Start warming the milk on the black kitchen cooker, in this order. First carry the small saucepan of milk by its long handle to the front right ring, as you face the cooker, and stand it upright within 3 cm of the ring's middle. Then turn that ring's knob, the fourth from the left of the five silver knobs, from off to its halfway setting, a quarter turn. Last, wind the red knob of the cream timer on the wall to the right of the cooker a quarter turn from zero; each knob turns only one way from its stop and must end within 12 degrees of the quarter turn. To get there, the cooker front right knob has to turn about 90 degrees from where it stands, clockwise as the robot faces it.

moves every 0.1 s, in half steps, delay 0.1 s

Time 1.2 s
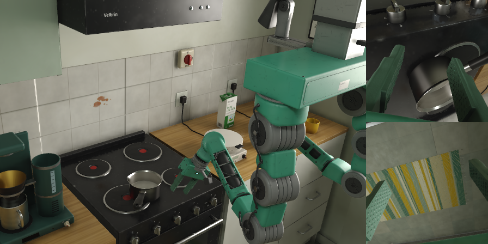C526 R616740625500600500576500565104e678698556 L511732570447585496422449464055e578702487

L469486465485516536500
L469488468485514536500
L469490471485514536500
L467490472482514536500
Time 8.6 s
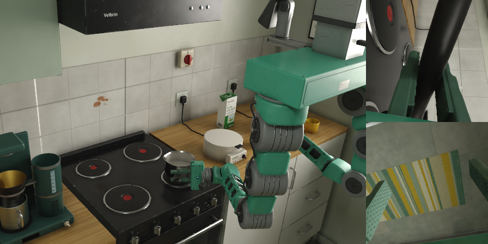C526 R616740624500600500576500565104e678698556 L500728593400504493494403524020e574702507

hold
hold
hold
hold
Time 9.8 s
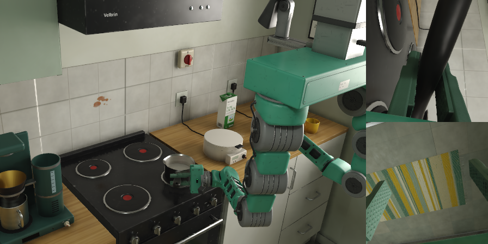C526 R616740625500600500576500565104e678698556 L500734594400504493494403525020e573701509

hold
hold
hold
hold
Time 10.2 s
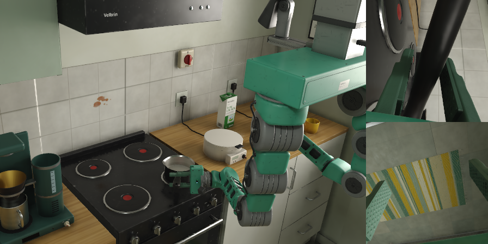C526 R616740625500600500576500565104e678698556 L500733594400504493494403523038e573701509

hold
hold
hold
hold
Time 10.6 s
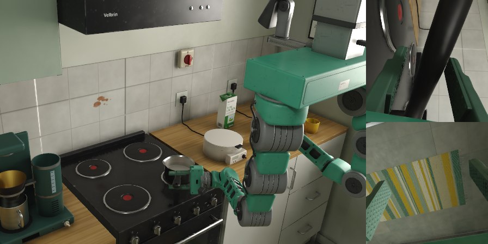C526 R616740625500600500576500565104e678698556 L500734594400504493494403523048e573701509

hold
L500502497
hold
hold
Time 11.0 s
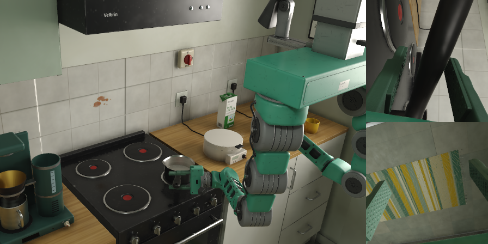C526 R616740625500600500576500565104e678698556 L500734594400504493494403523048e573702509

hold
L514498502
L530498503
L558496504
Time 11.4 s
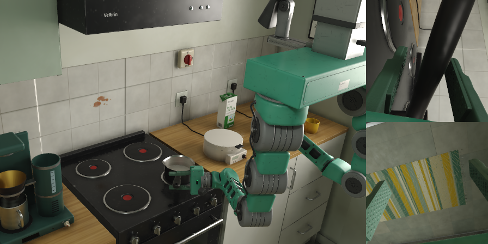C526 R616740625500600500576500565104e678698556 L502734594400504493494403523048e574702509

L576496505499500498506
L582496504494504499500
L572498499488510501500
L556498491480518503500
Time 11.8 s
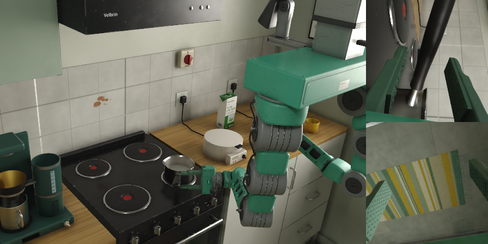C526 R616740625500600500576500565104e678698556 L516733594400505495494403525048e576702507

L542498486474524502500
L534500485470528503500
L532502483471528504500
L528506481472528506500
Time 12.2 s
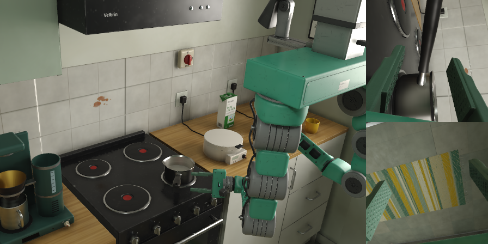C526 R616740624500600500576500565104e678698556 L525733592401503511502409542054e575703494

L527508480473528507500
L524512479472530509500
L526514481473530510500
L523518480473530510500
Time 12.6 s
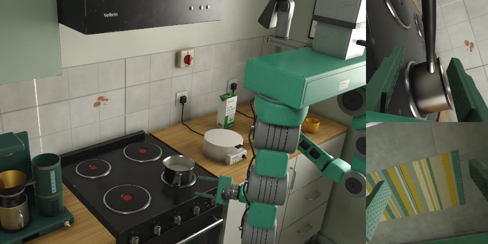C526 R616740625500600500576500565104e678698556 L530735588405503530516420557054e572702480

L523522480474528512500
L521530482475528514500
L520536483476530515500
L515544484478530517500
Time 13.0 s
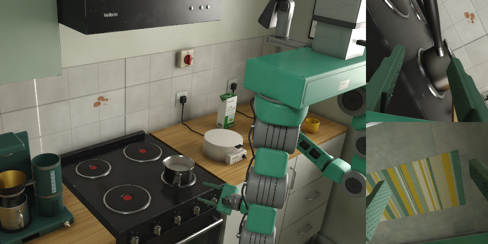C526 R616740625500600500576500565104e678698556 L535740584412502547534433566054e569699470

L515552484476530518500
L516562488476528518500
L514570492479526518500
L511578494480526520500
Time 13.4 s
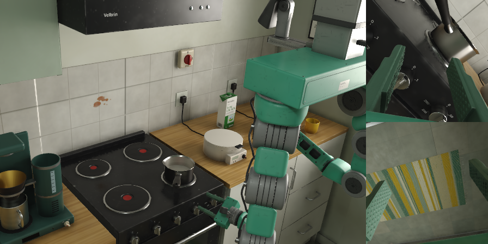C526 R616740624500600500576500565104e678698556 L538750581423501564554449567054e568697465

L509578496482524519500
L509564498484520515500
L506544498488514511500
L503520500
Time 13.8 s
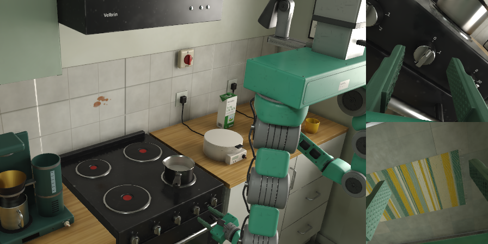C526 R616740625500600500576500565104e678698556 L540764581433500574569464562054e570698467

hold
L501500502
hold
hold
L496500508500500500496
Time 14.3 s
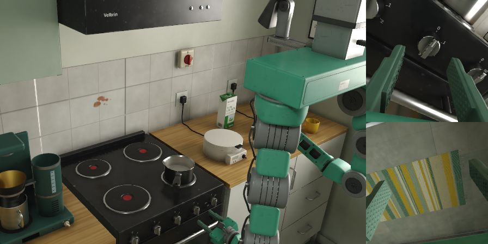C526 R616740625500600500576500565104e678698556 L540766581434500576571466562054e571698467

L490500517
L481500532
L473502537
L470502540
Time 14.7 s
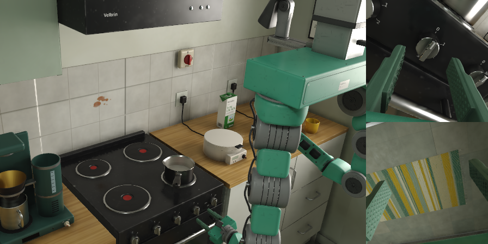C526 R616740625500600500576500565104e678698556 L538766584435500576571466562051e572699469

L471500539
L475500531
L481500522
L490502510
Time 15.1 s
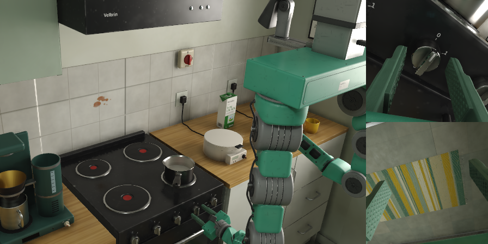C526 R616740625500600500576500565104e678698556 L532766592434500576571466562050e576701476

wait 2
L500500500500500500460
L500500500500500500460
L500500500500500500460
hold
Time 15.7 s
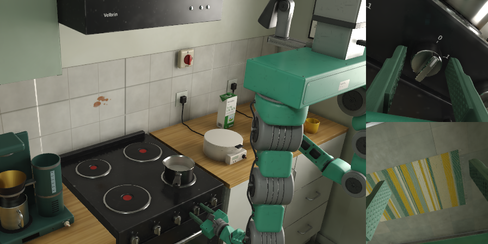C526 R616740625500600500576500565104e678698556 L531766593434500576571466562050e576701476

hold
L500500500500500500460
L500500500500500500463
hold
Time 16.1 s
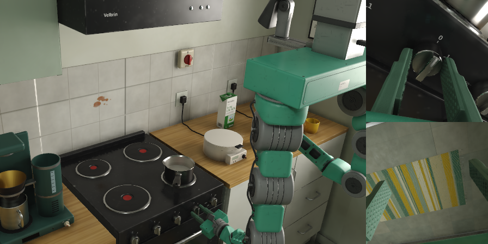C526 R616740625500600500576500565104e678698556 L531766593434500575571466562036e576701476

hold
hold
hold
hold
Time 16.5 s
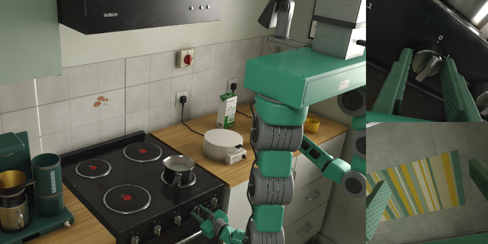C526 R616740625500600500576500565104e678698556 L531766593434500576571466562036e576701476

hold
hold
L500500500492500509500
L500500500481500522500
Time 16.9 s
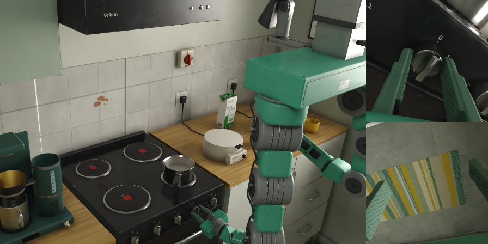C526 R616740625500600500576500565104e678698556 L531766593434500576572468562035e576701476

L500500500464500542500
L500500500449500558500
L500500500437500572500
L500500500433500577500
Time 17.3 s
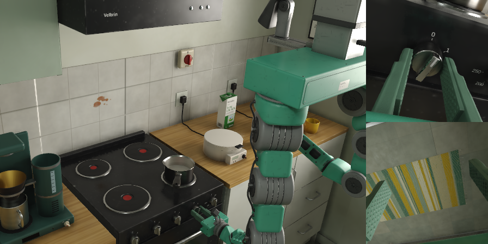C526 R616740625500600500576500565104e678698556 L531766593434500576575515565035e576701476

L500500500431500581500
L500500500431500579500
L500500500433500577500
L500500500438500571500
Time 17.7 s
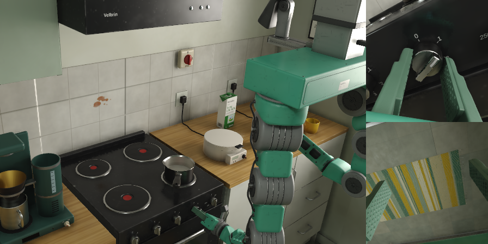C526 R616740625500600500576500565104e678698556 L531766593434500575554570547035e576701476

L500500500452500553500
L500500500469500535500
L500498500485500516500
hold
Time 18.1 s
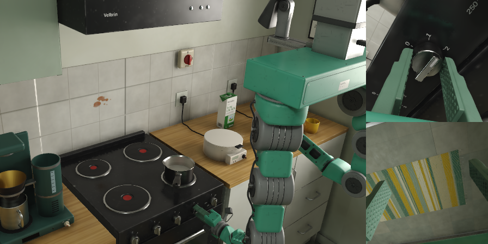C526 R616740625500600500576500565104e678698556 L531766593434500575525594522035e576701477

L500498500498500501500
hold
hold
L500498500500500500515
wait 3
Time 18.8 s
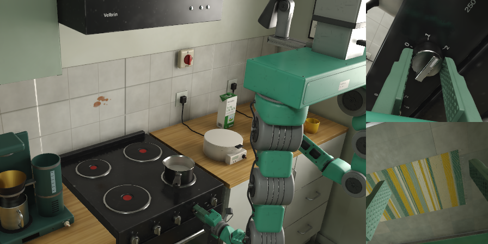C526 R616740625500600500576500565104e678698556 L531766593434500575524595521035e576701477

hold
hold
L502504499
L508502491500500497500
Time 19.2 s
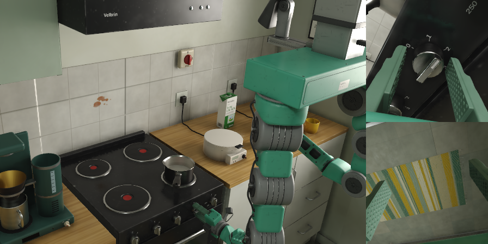C526 R616740625500600500576500565104e678698556 L531766593434500575524595522051e576701476

L514500482502500496500
L523500470509500488500
L530502463517502480500
L534500462524500472500
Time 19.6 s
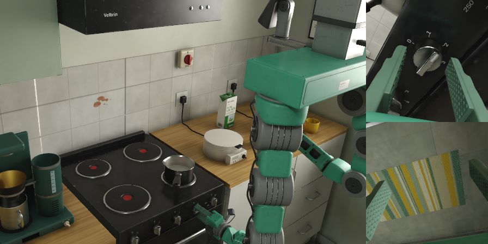C526 R616740625500600500576500565104e678698556 L534766590434500575527593523051e575700474

L533500461524500472500
L529500469522500476500
L521500474518500481500
L512500486512500489500
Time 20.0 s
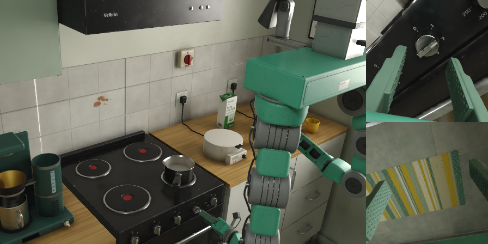C526 R616740624500600500576500565104e678698556 L541766582435500576545581538051e570699468

hold
hold
hold
L503486498507498500490
L508470494517498500500
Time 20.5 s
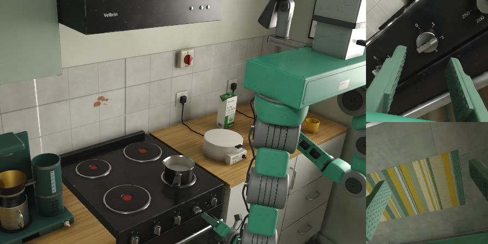C526 R616740625500600500576500565104e678698556 L542766580435500576547578541051e569699468

L508448497529496499500
L503430500536496498500
L488412514539494499500
L472402526538496497500
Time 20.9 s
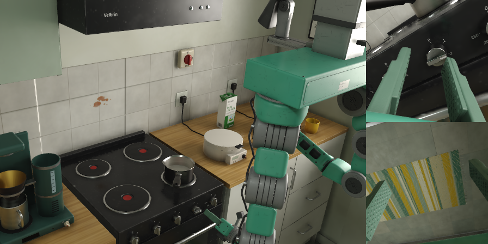C526 R616740624500600500576500565104e678698556 L543757580433488573547569555041e568698468

L457396539534496495500
L449398545528498494500
L446404548522500493500
L444410549520500493500
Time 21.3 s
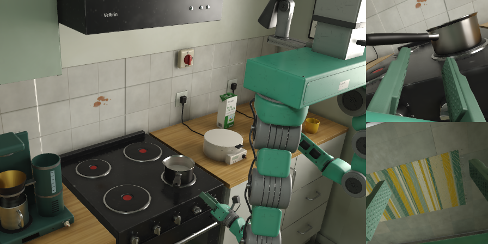C526 R616740625500600500576500565104e678698556 L534735588430473567548552571041e574698468

L442412553517500492500
L439412555514500489500
L437416557512500489500
L437420557510500487500
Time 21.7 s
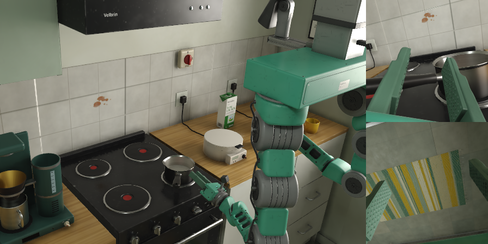C526 R616740625500600500576500565104e678698556 L522718598429471564551540576041e578699473

L436422558509500488500
L434420559508500487500
L434424559508500487500
L434426559506500485500
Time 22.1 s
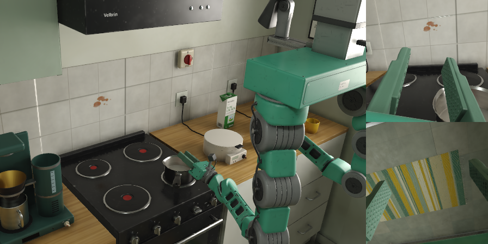C526 R616740625500600500576500565104e678698556 L509702610426473562554531578041e578701482

L433426560505500484500
L431426559505498484500
L433430560504498485500
L431432561502498483500
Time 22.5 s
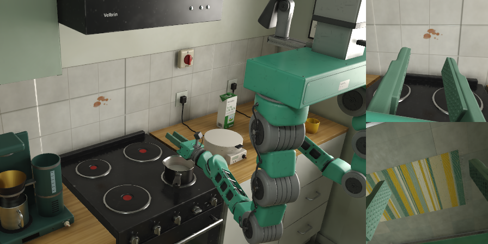C526 R616740625500600500576500565104e678698556 L497689620424477560556523580041e576701492

L429430563502500483500
L428432561503500480500
L430436560501498482500
L428436561501498482500
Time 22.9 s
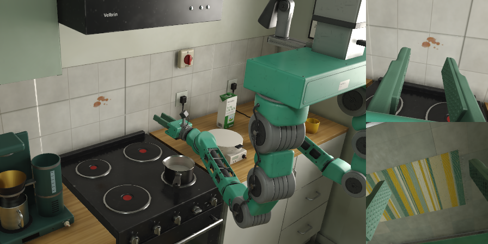C526 R616740625500600500576500565104e678698556 L483675632421484559557515581041e569698508

L428436564501498482500
L427438562503498480500
L434444559501496482500
L441450551500496483500
